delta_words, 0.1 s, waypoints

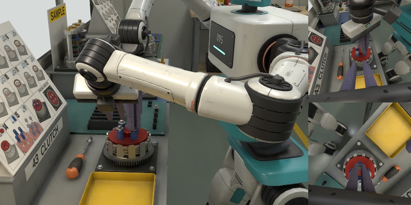R -57 434 921, 0 100 0, -85 0 -52, 9. L -91 352 808, 4 71 70, 100 0 -5, 20. Base. Camera 549, 0 37 93, 100 0 0

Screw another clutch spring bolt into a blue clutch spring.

R right 0 cw 11 close 2 L down 1 tipaway 0 B500500500
